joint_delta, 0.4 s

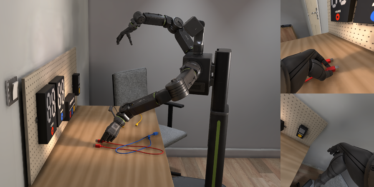R joints 147 21 -124 79 116 -69 48, 563 -94 450, 0 0 -100, 100 0 0, 81, tips 13 -10 103, 18 89 104, 3 90 105, -11 90 102, -24 88 86. L joints 17 85 -45 96 23 -57 151, 464 607 23, 58 7 -81, 11 -99 0, 1, tips 12 -29 104, 13 -48 105, 6 -37 57, -8 -33 51, -17 -33 46. Torso joints 677. Base. Camera -87 2039 654, 23 -94 -24, -97 -25 3

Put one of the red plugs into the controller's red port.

L522572526559579475463499t503485495i503515494m500500497r500500498l500500498 B500500500
